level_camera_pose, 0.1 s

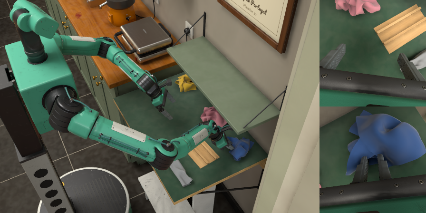R 284 1486 1125, 60 79 10, 15 0 -99, 20. L -10 1353 1269, 57 82 -9, -14 -1 -99, 110. Base. Camera 1504, -4 72 69, 100 5 0
R571872531560579510515500401020 L498838567557582491486499401110 B500500500

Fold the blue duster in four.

R571872531560579510515500401021
